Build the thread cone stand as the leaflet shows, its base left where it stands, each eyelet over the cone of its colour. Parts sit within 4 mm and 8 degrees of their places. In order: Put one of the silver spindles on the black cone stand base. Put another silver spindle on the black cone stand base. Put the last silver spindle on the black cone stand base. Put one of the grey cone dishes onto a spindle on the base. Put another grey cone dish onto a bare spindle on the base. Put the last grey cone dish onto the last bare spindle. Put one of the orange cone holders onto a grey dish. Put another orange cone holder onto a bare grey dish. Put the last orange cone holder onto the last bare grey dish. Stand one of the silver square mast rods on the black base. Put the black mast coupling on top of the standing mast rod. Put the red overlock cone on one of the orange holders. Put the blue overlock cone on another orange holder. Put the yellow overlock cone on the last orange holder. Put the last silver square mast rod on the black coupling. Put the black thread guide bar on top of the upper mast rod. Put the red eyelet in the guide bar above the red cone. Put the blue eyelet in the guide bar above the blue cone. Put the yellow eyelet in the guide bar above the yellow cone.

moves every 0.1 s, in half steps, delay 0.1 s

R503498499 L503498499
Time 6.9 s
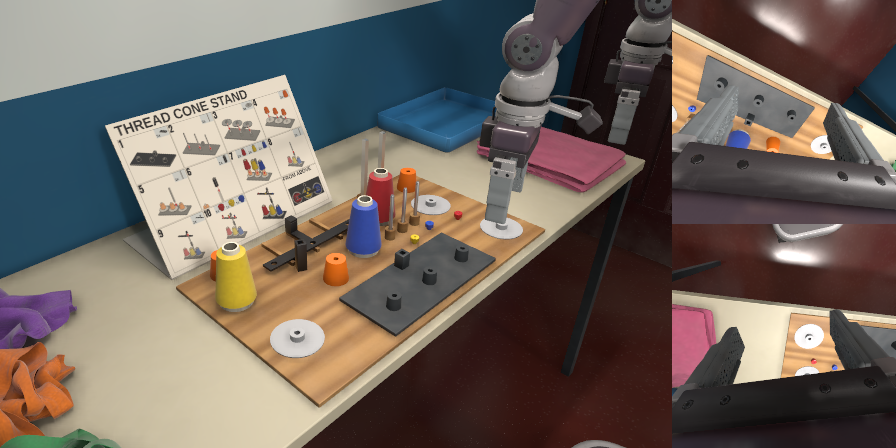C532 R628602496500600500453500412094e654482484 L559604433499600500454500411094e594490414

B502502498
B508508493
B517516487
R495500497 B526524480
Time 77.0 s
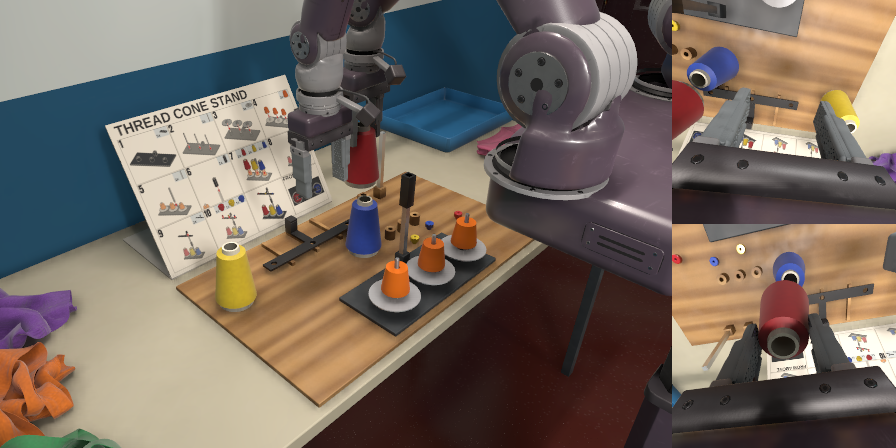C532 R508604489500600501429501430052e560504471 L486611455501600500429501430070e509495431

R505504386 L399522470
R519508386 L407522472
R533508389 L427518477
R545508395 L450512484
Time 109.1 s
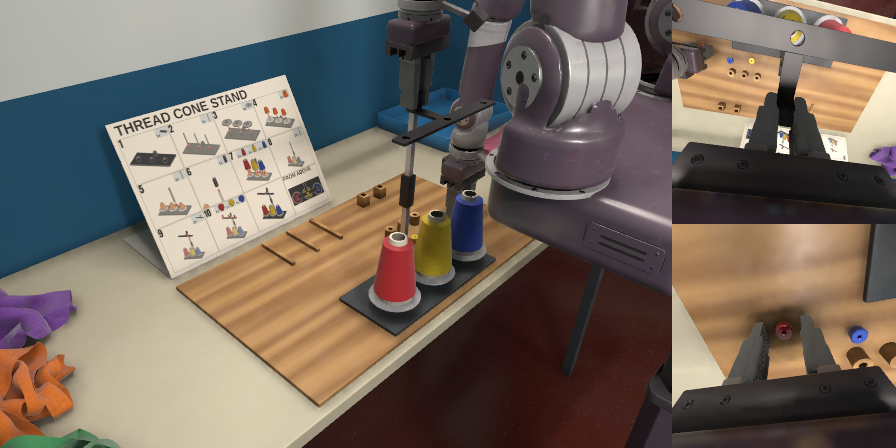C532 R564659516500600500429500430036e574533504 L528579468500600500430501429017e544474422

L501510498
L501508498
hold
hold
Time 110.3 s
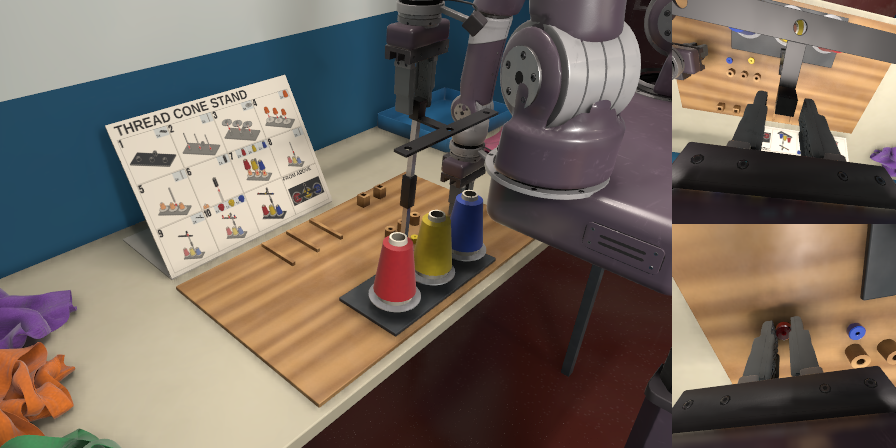C532 R564656516500600501429500429017e575532504 L528579468500600500430501429036e544474422

R499404493 L473454464
R496392491 L454478444
R495390487 L441508430
R493388483 L434530422
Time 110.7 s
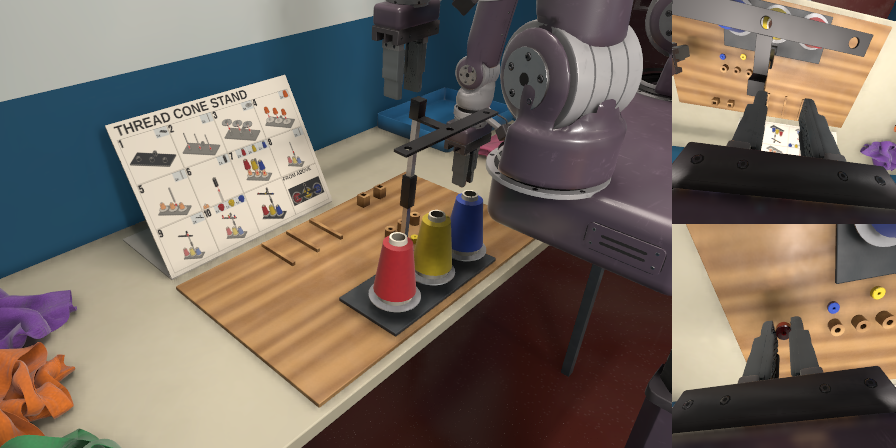C532 R563632514499600501429500430017e579509497 L519573458501600501430501429036e543470412

R490390479 L435540423
R488392474 L436546426499502502500
R485392468 L441550426
R481396462 L442556429
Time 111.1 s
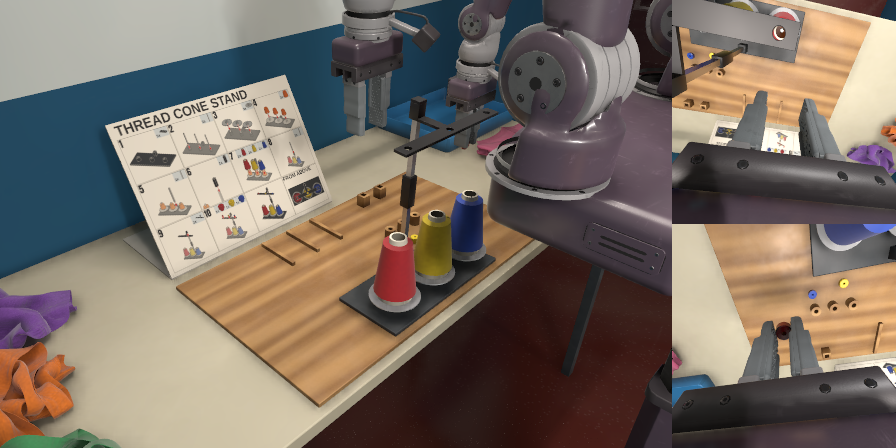C532 R561609509500600501429500430017e586491487 L505583442501600501429501430036e535472410

R478398454 L444562429
R475404447 L447570436
R470410438 L453576441
R466418429 L463580453
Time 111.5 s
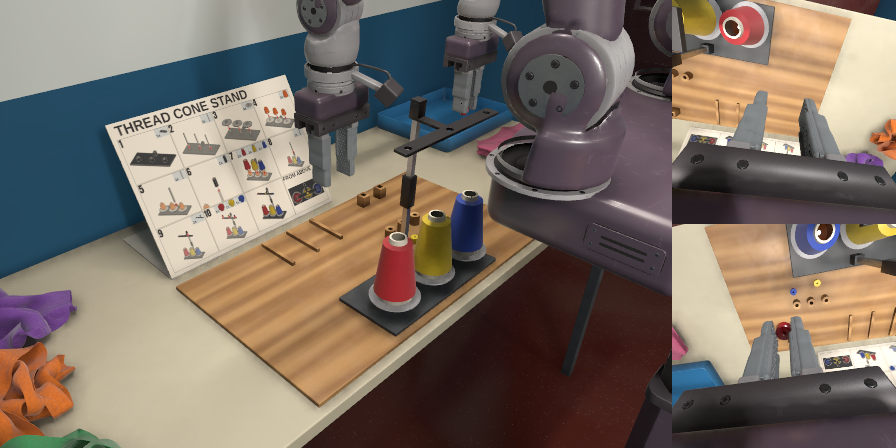C532 R555589499500600501429501430017e593479474 L494597429501600501429501430036e521480411

R462428423 L476580468
R459440417 L487568480
R456450409 L496550491
R455458406 L500528496
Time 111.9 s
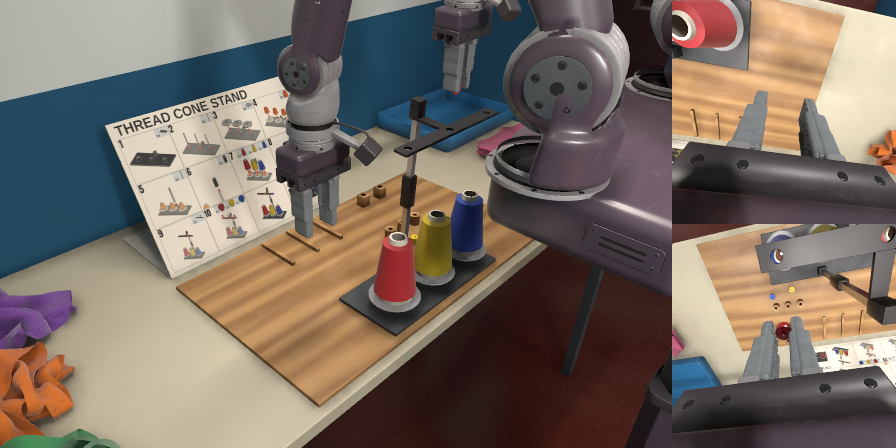C532 R546576482500600502429501430017e596474464 L490612424501600500429501430036e510489413

R455464402
R453470401
R453476401
R450482399
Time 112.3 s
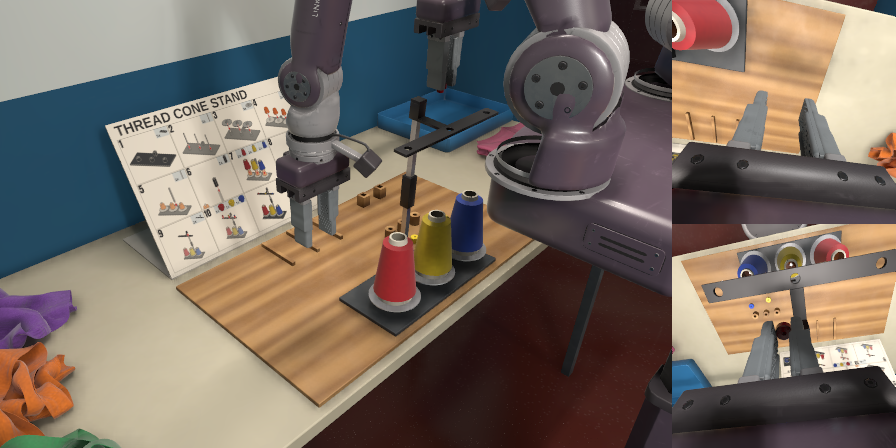C532 R535569461500600501429501430017e593474457 L490613424500600500429500430036e510490414

R450492399
R454510408
R462530419
R476538445
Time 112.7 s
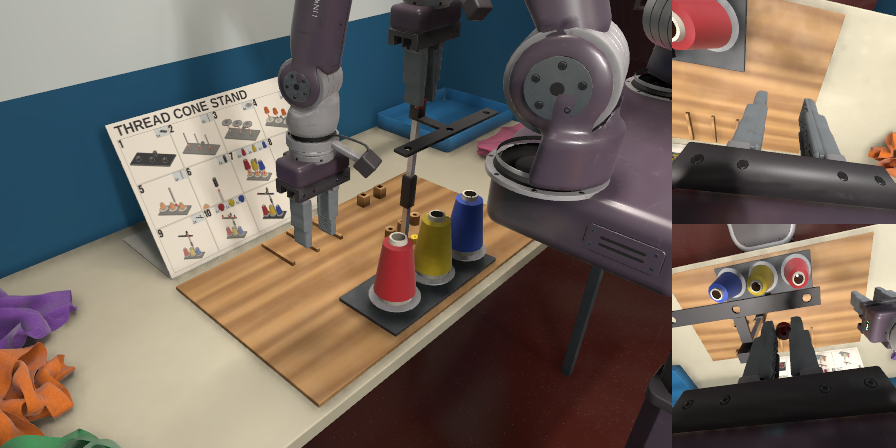C532 R525571442500600501429501430017e583478450 L489613424500600500429500430036e510490414

R489540472
R498526490
hold
hold
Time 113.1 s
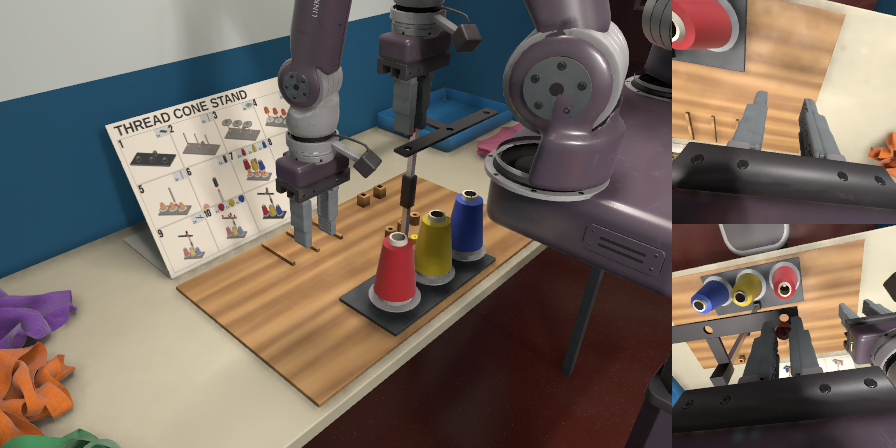C532 R523577439500600500429500430017e580481448 L489613424500600500429500430036e510490414

hold
R503500499
hold
hold
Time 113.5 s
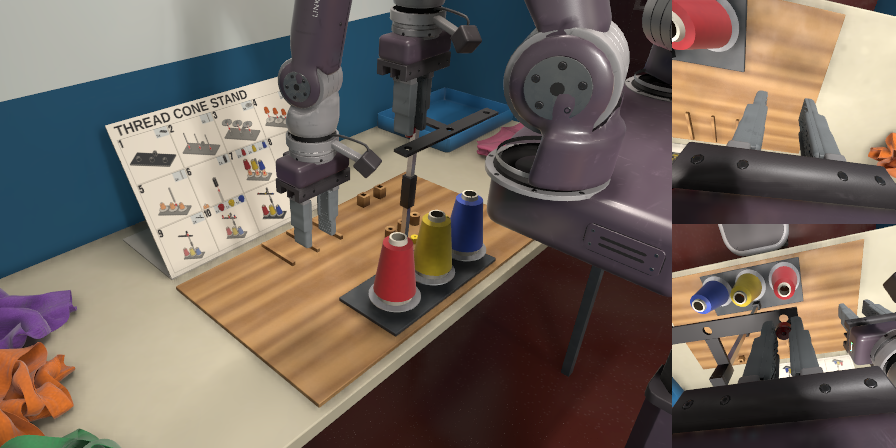C532 R523577439500600500429500430017e580481448 L489613424500600500429500430036e510490414

R505500503
hold
R504498500
hold
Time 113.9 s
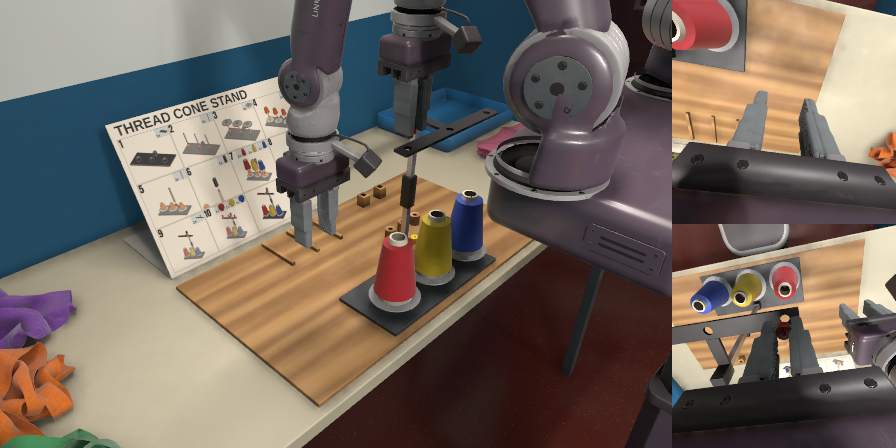C532 R523577439500600500429500430017e580481448 L489613424500600500429500430036e510490414

hold
R503514499
R503526499
R502526501
R502518501
